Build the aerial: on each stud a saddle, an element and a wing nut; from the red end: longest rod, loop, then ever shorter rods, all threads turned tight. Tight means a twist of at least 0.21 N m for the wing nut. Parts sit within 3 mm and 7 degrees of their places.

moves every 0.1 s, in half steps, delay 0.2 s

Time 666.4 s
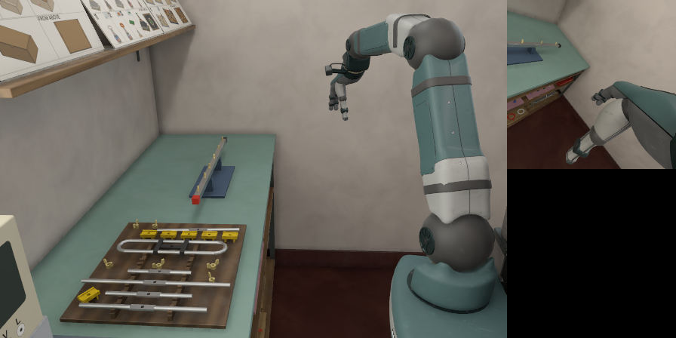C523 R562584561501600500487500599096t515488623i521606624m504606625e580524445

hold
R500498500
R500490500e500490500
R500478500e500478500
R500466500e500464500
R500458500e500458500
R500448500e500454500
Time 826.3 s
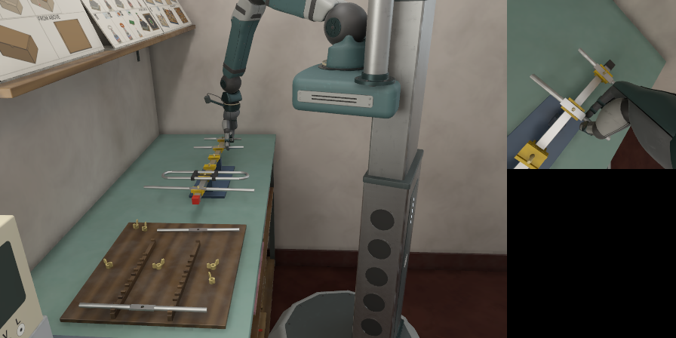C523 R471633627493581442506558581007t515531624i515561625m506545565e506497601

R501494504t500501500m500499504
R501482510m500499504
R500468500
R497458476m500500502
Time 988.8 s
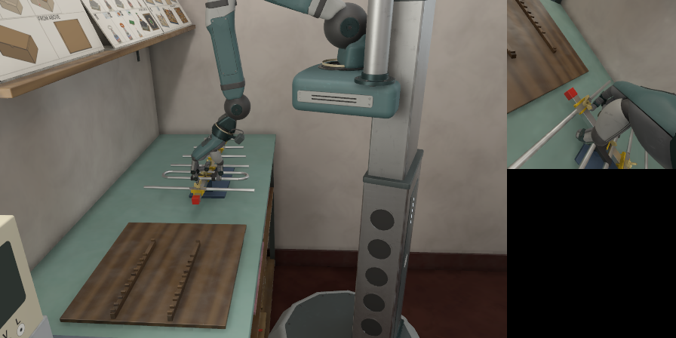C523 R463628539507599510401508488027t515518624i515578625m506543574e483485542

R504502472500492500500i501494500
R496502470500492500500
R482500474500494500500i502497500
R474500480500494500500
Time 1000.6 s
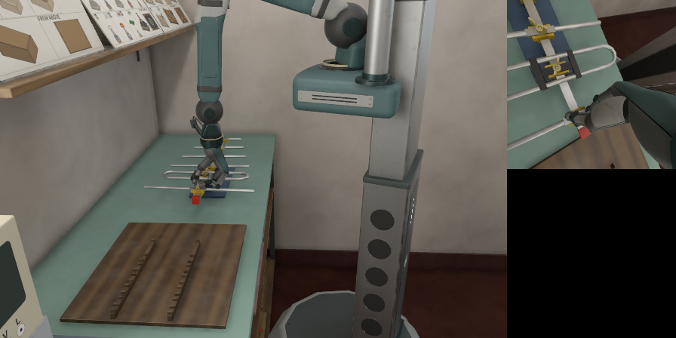C523 R458631532442580484577560521000t547529623i521543617m506543574e483486532

Rt499519494i500492495
Rt499522493i501489495
R500502500500498500500
R501502502500488500500
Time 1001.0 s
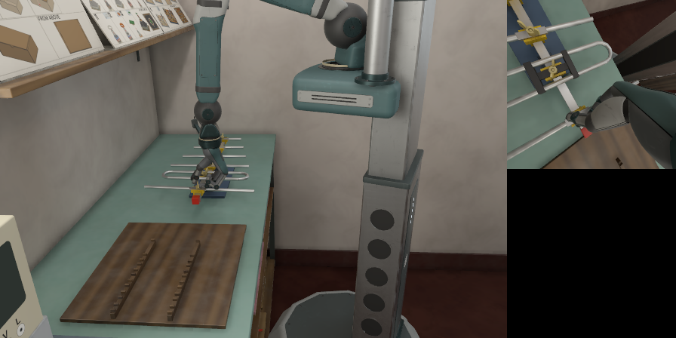C523 R457632532442580486578560519000t546530623i519543615m506543574e483486532

R499500504500474500500t499505500i501499500
R503500510500452500500t499507499i501498500
R504498513500430500500t501509498
R504492520500408500500t500510498i500496498
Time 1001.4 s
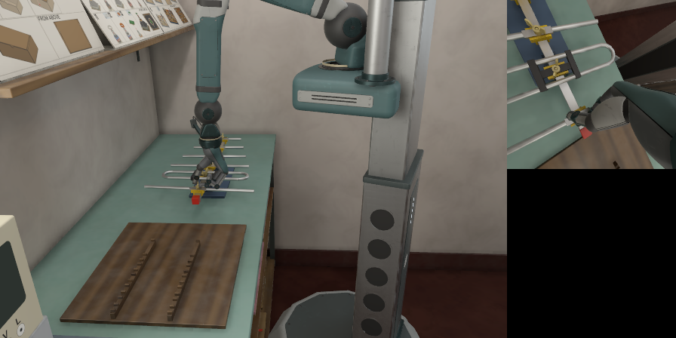C523 R458631532444580478575560529000t546532622i520543617m506543574e483485534

R502482520500394500500t500508498i499496497
R497476518500388500500t500504498i499498497
R487476514500386500500t501497499i500501500
R481486507500388500500t499494502i501503502
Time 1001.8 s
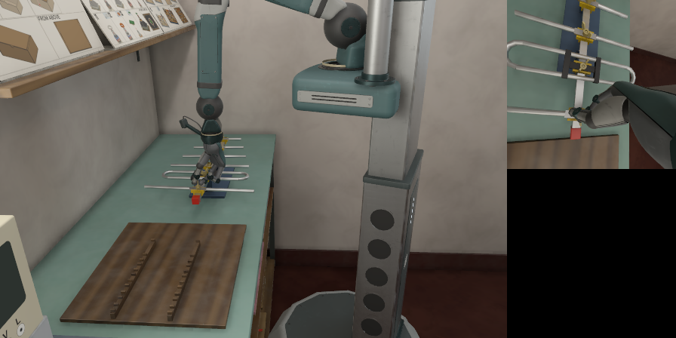C523 R459628535475580446534560572000t547542620i520538614m506543574e484483541

R487494504500426500500t498494502
Rt498496502
hold
R500500500501500502500
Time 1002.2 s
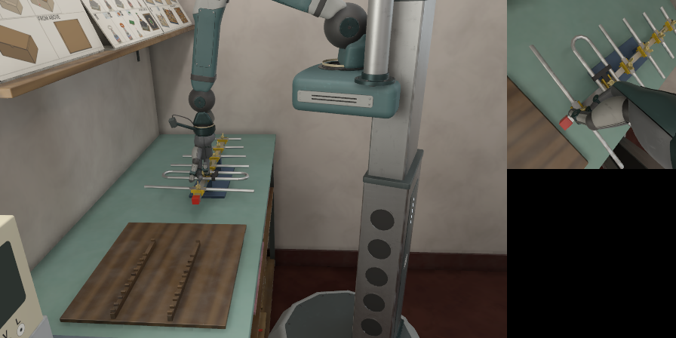C523 R458627536506580440493560580000t546536621i521541616m506543574e484482544

Ri499500500
R500500500500500500500
hold
hold
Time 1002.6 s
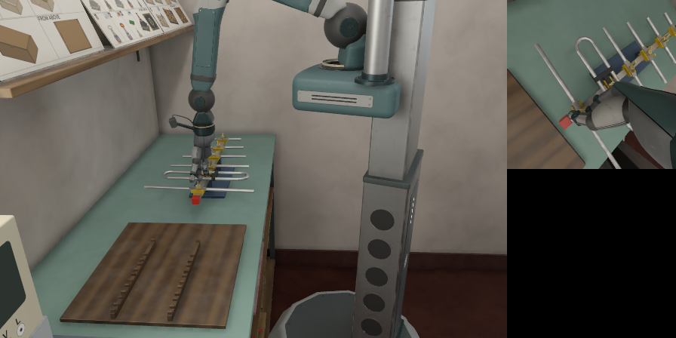C523 R458627536505580440492560580000t545535622i520541616m506543574e484482544

R502500501500512500500
R506500500500524500500
R508498500500528500500
R506498498500518500500
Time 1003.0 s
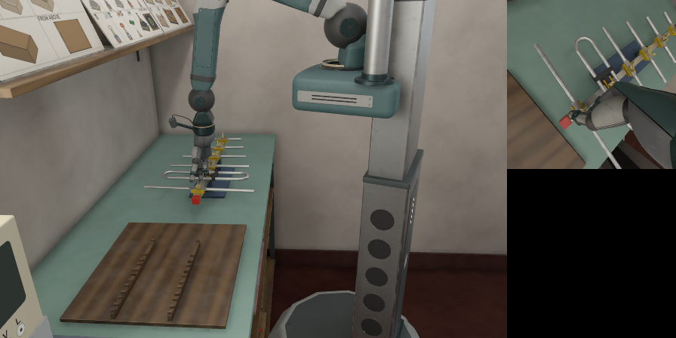C523 R458627536502580440497560580000t545535622i520541616m506543574e484482544

R494498500500470500500
R482500501500420500500
R477500500500392500500
R477500498500386500500
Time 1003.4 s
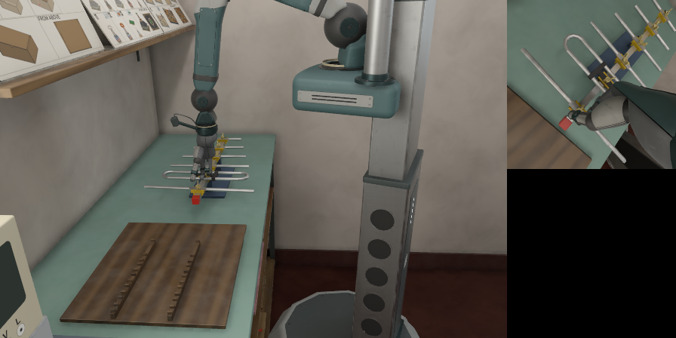C523 R458626536512580441484560578000t545534622i520541616m506543574e484482544

R480500495500386500500
R481500493500386500500
R483500492500386500500
R485500492500386500500
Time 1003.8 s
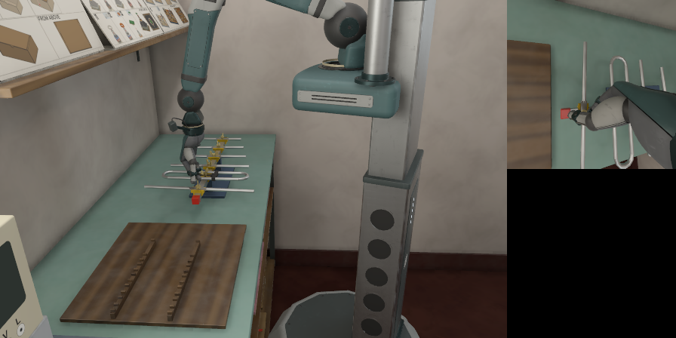C523 R455626536547580463438560550000t545534622i520541616m506543574e483485543

R488498493500386500500
R490498493500386500500
R492500492500390500500
R494502493500396500500
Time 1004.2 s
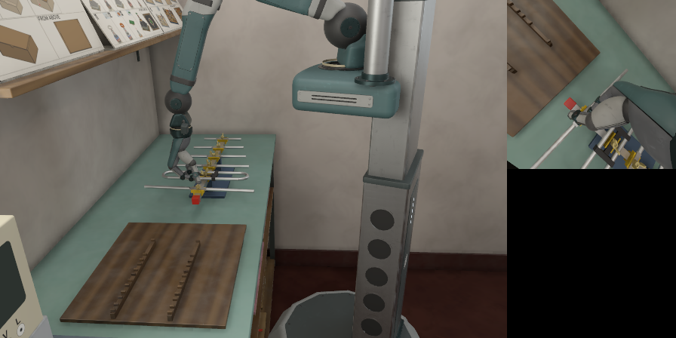C523 R452626536560580509421560488000t545534622i520541616m506543574e482487539

R496500495500412500500
R499500496500434500500
R499500498500462500500
R500500500
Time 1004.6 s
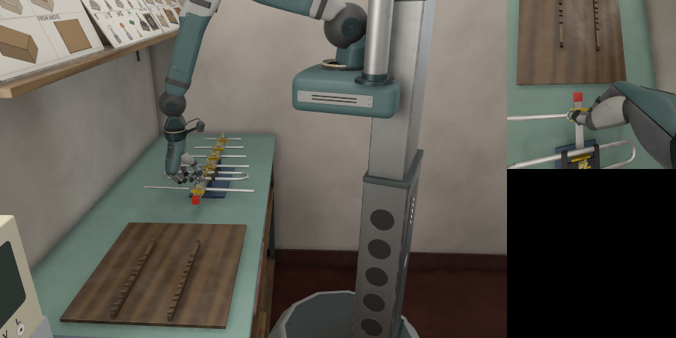C523 R451626536541580544446560441000t545534622i520541616m506543574e482488535

hold
hold
R500508500
R500518500
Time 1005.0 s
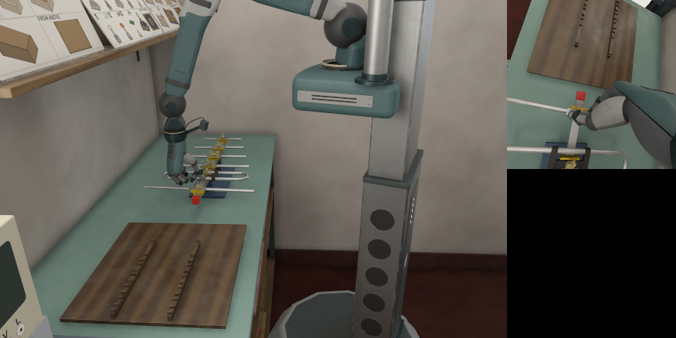C523 R450626536536580548453560436000t545534622i520541616m506543574e482488535

R500526500
R501526502
R501522502
R501514502500506500500
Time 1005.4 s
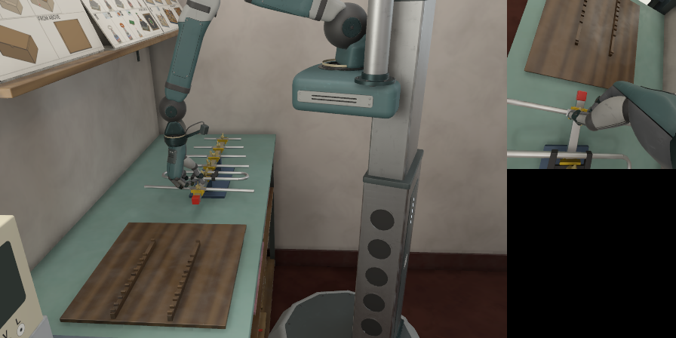C523 R450631536536580548453560436000t545534622i520541616m506543574e480492535

R500508508500538500500i501501501
R502504516500574500500i501504502
R506502521500594500500i502506503
R512502521500596500500i502507504
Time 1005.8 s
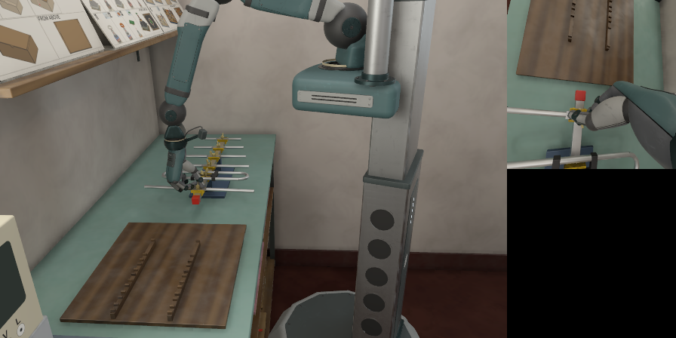C523 R450632538550580534434560455000t546533622i520540615m506543574e479494537

R516502518500590500500t499503499i501507505
R517506516499580498500t501507497i499505504
R518508512499564498500t501511496i499501503
R519508509499550498500t500516495i499499502
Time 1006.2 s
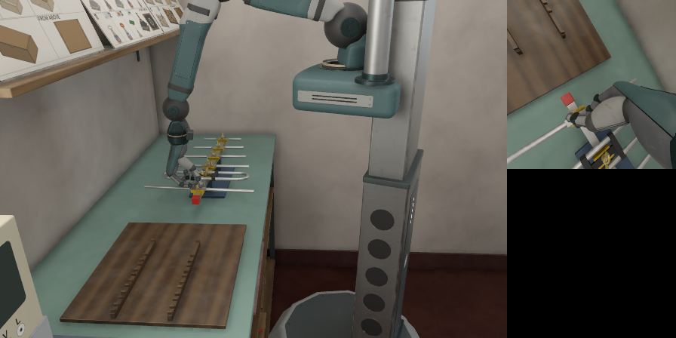C523 R451632539560580504420560495001t545528623i521544617m506543574e480492542

R516508506499530498500t499523493i499494499
hold
hold
hold
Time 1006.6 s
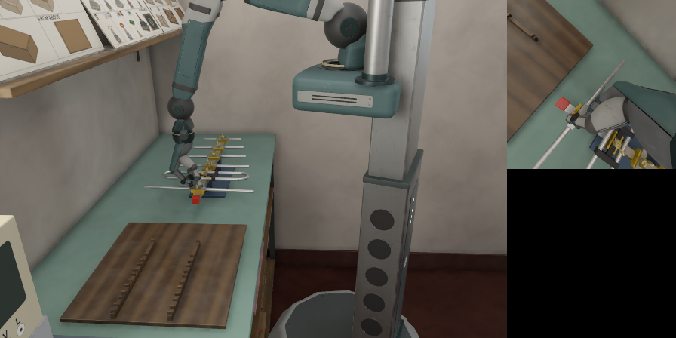C523 R453632540559580490421560513001t544529623i519546620m506543574e480491544

R500496494499456498500t501504500i501496497
R494484487499414498500t500501500i500499499
R494464487500412500500t500497500i500501500
R498444494500442500500t500494500i500502500
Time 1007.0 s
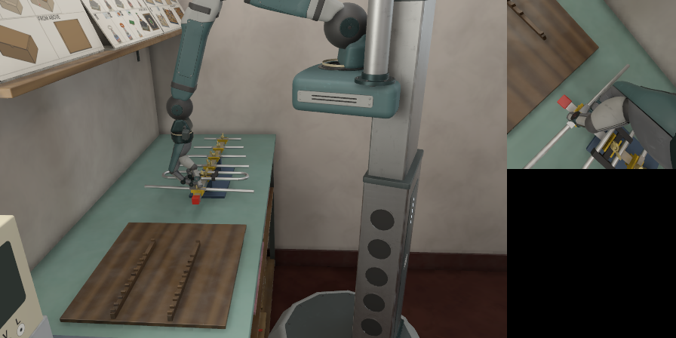C523 R452630539559580512422560484000t545532622i519549621m506543574e480491542

R515442523500494500500t499493500i500505501
R535450557499540498500t489493502i498514504
R549454584499570498500t482496502i497515504
R558452594500582500500t479499502i498513503
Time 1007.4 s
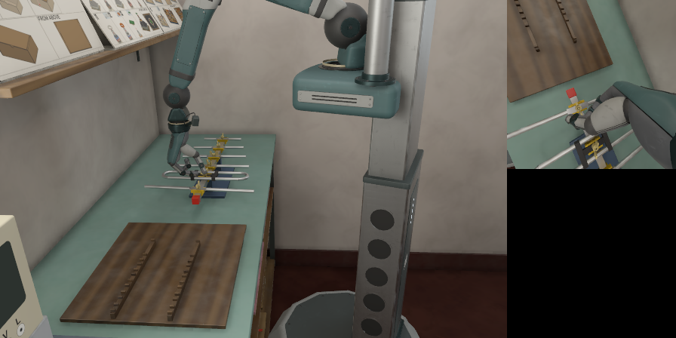C523 R456619546559580510421560486012t538523624i518557623m506543574e485481544

R560454595500588500500i498508502
R562454595499590498500t489501500i499505501
R562456595499590498500t493501500
R563460590500586500500i499502500
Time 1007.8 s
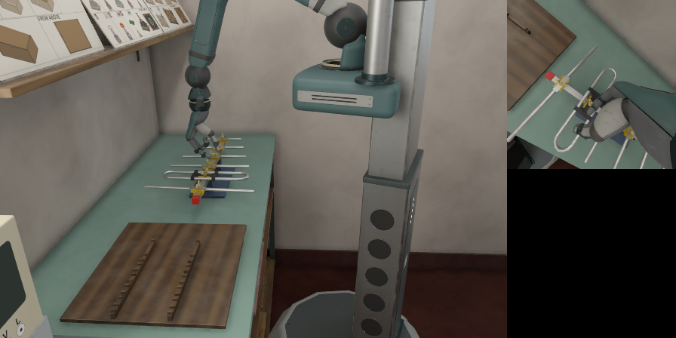C523 R469609564554580474428560535017t519524625i516568625m506543574e494470559

R558466581500580500500t497501500
R551472569499570498500
R536486552499552498500
R524498535500534500500
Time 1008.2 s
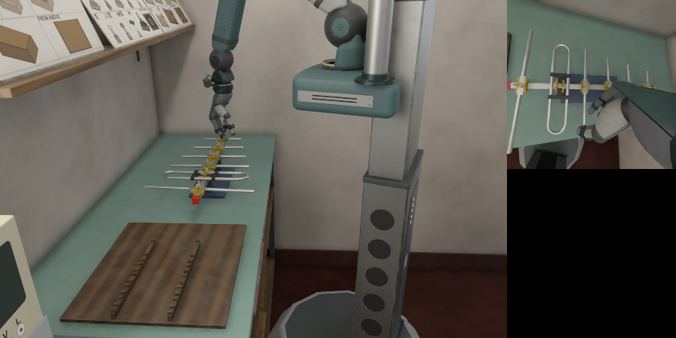C523 R478603577535580452453560564017t515524625i515569625m506543574e506462570

R511504516500516500500
R504502505
hold
hold
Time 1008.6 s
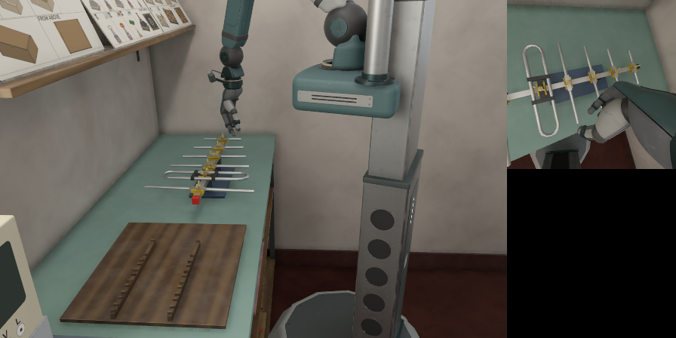C523 R481603582528580447463560571017t515525625i515569625m506543574e508462573

hold
hold
hold
hold
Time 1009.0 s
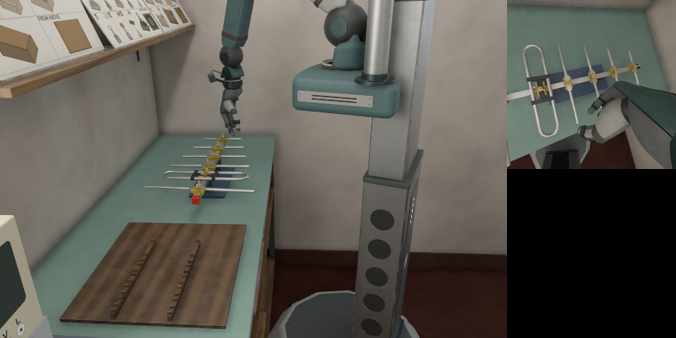C523 R481603582528580447463560571017t515525625i515569625m506543574e508462573

hold
hold
hold
hold
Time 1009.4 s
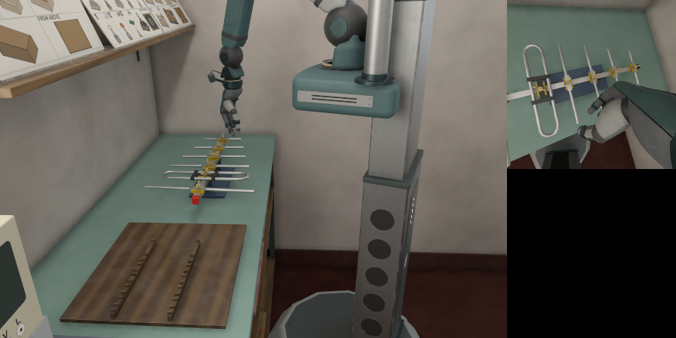C523 R481603582528580447463560571017t515525625i515569625m506543574e508462573

done
